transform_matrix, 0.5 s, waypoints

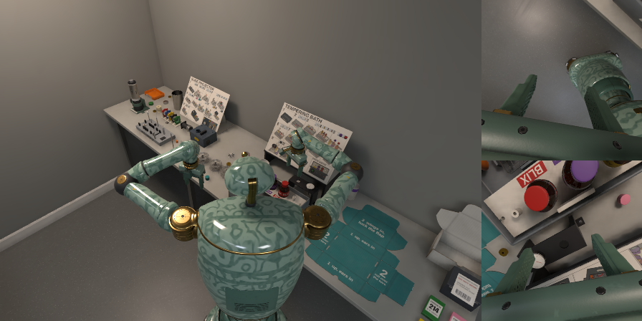R 536 -249 995, 0 0 -100, 88 48 0, 81. L 399 249 1028, -1 -1 -100, -40 -92 1, 68. Base. Camera -565 47 2008, 76 -1 -65, -1 -100 0
right matrix: -0.476 0.880 -0.001 0.536 0.880 0.476 0.004 -0.249 0.004 0.001 -1.000 0.995; gripper: 0.081
left matrix: 0.915 -0.403 -0.007 0.399 -0.403 -0.915 -0.012 0.249 -0.001 0.014 -1.000 1.028; gripper: 0.068
base: 0.000 0.000 0.000

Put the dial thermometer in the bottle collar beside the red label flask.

right matrix: -0.297 0.955 -0.002 0.501 0.955 0.297 0.001 -0.342 0.001 -0.001 -1.000 0.953
left matrix: 0.915 -0.403 -0.007 0.399 -0.403 -0.915 -0.011 0.249 -0.002 0.013 -1.000 1.028
